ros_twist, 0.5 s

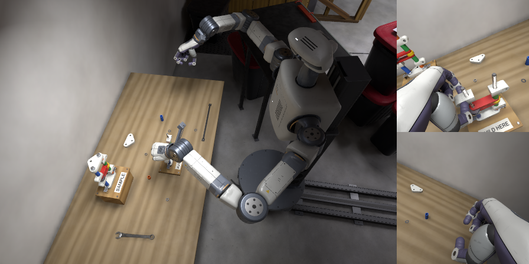R 533 -289 279, 10 30 -95, 98 -20 4, 15, tips 18 25 107, 17 68 108, 7 43 74, -10 40 66, -21 39 59. L 644 137 163, -5 -33 -94, -97 22 -3, 6, tips 18 -32 106, 19 -60 108, 7 -45 63, -10 -42 56, -22 -42 51. Base. Camera 477 712 1157, 1 -56 -83, -100 4 -4

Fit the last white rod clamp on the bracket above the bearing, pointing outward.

right_twist: {linear: {x: 0.000, y: 0.000, z: 0.000}, angular: {x: 0.00, y: 0.00, z: 0.00}}
right_gripper: {position: 0.016}
right_thumb: {thumb_x: 0.000, thumb_y: 0.000, thumb_z: 0.000}
right_index: {index_x: 0.000, index_y: 0.000, index_z: 0.000}
right_middle: {middle_x: 0.000, middle_y: 0.000, middle_z: 0.000}
right_ring: {ring_x: 0.000, ring_y: 0.000, ring_z: 0.000}
right_little: {little_x: 0.000, little_y: 0.000, little_z: 0.000}
left_twist: {linear: {x: 0.000, y: 0.001, z: -0.069}, angular: {x: 0.00, y: 0.00, z: -0.02}}
left_gripper: {position: 0.000}
left_thumb: {thumb_x: 0.000, thumb_y: 0.000, thumb_z: 0.000}
left_index: {index_x: 0.000, index_y: 0.000, index_z: 0.000}
left_middle: {middle_x: 0.000, middle_y: 0.000, middle_z: 0.000}
left_ring: {ring_x: 0.000, ring_y: 0.000, ring_z: 0.000}
left_little: {little_x: 0.000, little_y: 0.000, little_z: 0.000}
cmd_vel: {linear: {x: 0.000, y: 0.000}, angular: {z: 0.000}}
